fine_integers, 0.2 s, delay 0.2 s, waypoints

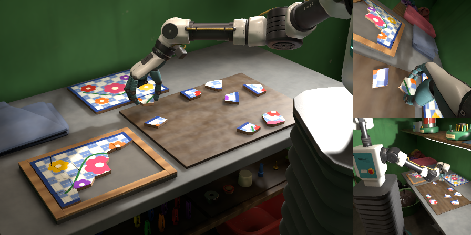R 440 -571 905, 0 -1 -100, 98 22 0, 45, tips 15 16 124, 24 74 125, 7 77 125, -9 40 58, -21 41 53. Base. Camera 446 771 1599, -6 -87 -49, -100 8 -1
43984,-57078,90509,19665,24472,-89,4464,1526,1613,12441,2378,7440,12512,667,7714,12538,-938,4011,5846,-2124,4052,5317,0,0,0

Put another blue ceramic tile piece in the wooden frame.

44231,-56496,90709,20102,24143,-76,2957,1550,2536,12345,2368,7077,12436,652,7182,12428,-1003,4180,5618,-2116,4126,5156,4,-21,6
